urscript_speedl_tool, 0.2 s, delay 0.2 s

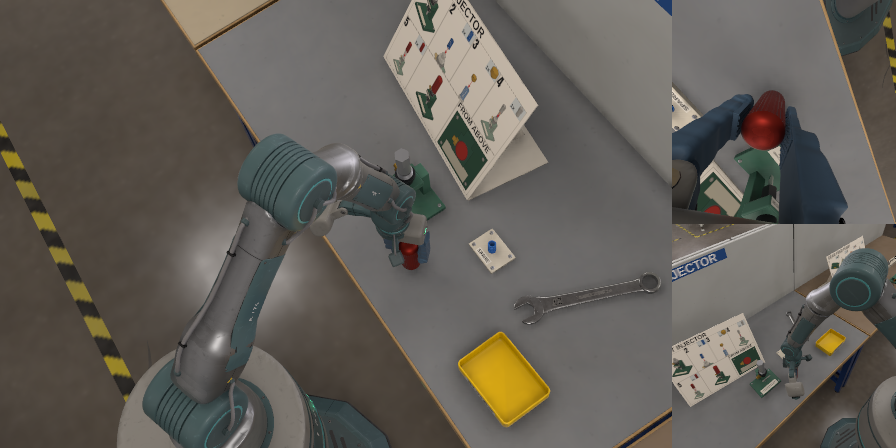R -124 1621 670, 0 100 0, -97 0 25, 39. Base. Camera 1680, -14 90 41, 99 16 0

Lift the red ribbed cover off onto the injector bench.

speedl(in_tool([0.001, 0.000, 0.016, 0.00, 0.00, 0.00]), a=5)
rq_move(173)
set_base([0.000, 0.000, 0.00])
